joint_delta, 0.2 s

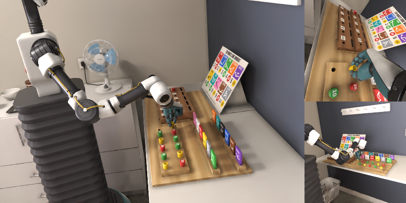R joints 22 38 85 63 -82 -46, 500 -393 965, 0 0 -100, 71 71 0, 16, tips 15 29 125, 24 60 125, 7 61 126, -10 40 66, -22 39 60. Torso joints 457. Base. Camera 122 -1473 1574, 24 89 -39, 94 -31 -12

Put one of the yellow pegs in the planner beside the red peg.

R517519543514465545484t500508498i500500499m499497499r500500498l501501498 B500500500
